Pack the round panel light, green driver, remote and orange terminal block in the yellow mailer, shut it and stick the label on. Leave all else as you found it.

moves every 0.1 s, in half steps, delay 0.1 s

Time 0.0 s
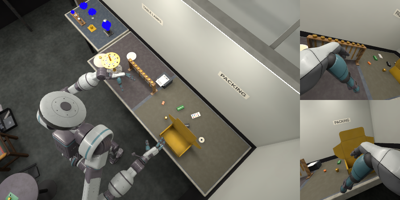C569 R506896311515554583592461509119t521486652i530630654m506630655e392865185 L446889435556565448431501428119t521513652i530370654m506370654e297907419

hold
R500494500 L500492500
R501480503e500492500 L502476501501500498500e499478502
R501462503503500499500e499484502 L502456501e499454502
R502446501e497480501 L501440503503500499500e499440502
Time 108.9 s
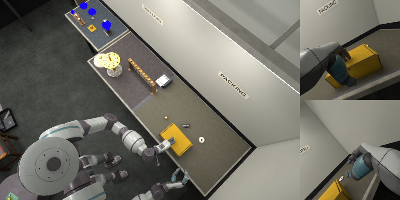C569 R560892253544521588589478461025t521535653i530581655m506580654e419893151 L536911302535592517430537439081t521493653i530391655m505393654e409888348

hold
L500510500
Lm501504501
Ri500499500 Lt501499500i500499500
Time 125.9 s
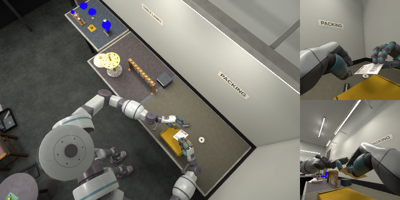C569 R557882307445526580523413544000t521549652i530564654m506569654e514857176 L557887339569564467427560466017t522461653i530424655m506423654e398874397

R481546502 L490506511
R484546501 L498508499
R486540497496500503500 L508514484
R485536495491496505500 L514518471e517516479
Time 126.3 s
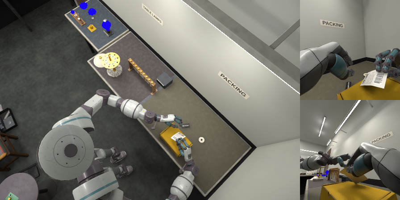C569 R553891308445526580524413544000t521549652i530564654m506569654e512860178 L555888340569564466428560466017t522461653i530424655m506423654e395874398

R488532492484494506500 L515522465e519518474
R492528494479494507500 L516520463
R493524496476492508500t503511497 L514520462
R495522497475490510500t503510497 L513522464
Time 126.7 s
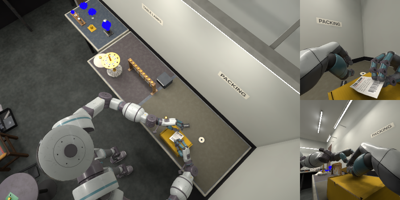C569 R550898306441532574526421555000t521549652i530564654m506569654e513859177 L559893333569564466427560466017t522461653i530424655m506423654e398878393

R498518499476490508500t503511497 L510524469
R498516499479492507500t503510497 L509524473
L505526480
L503526486
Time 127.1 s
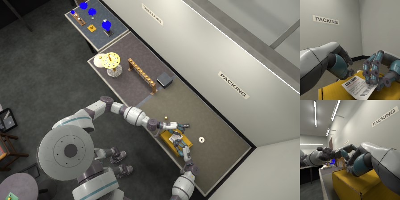C569 R549902305434539564527432569000t521550653i530564654m506569654e516855177 L561898326569564466427560467017t522461653i530424655m506423654e401882386

R501500498498500499500 L500526491e497512483
L499524493e497510488
L498514495
hold
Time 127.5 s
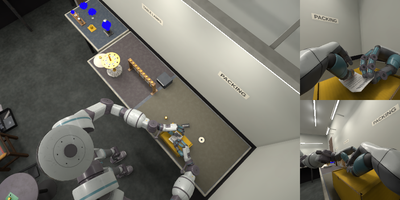C569 R549903305434540563526433570000t521550653i530564654m506569654e517854177 L561904324569564466427560467016t522460653i530424655m506423654e400886381

hold
hold
hold
hold
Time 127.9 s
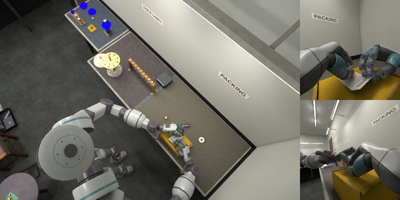C569 R549902305434540564526433569000t521550653i530564654m506569654e517854177 L561903324569564467427560466016t522460653i530424655m506423654e400886381

R499498502
R498498504
hold
hold
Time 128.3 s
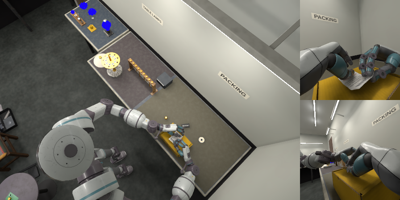C569 R549902305434540564526433569000t521550653i530564654m506569654e517854177 L561903324569564467427560467016t522460653i530424655m506423654e400886381

hold
L500502500
L500506500
L500510500
L498512499t499501501
R500500500 L498510499
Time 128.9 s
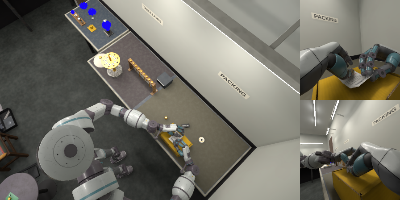C569 R549902306434540563526433569000t521550653i530564654m506569654e517854177 L560904324569564466427560467014t523458652i530424655m506423654e400887381

L499508497t498504501
L499508497t497506502
L499508497t497508502
Lt497509502
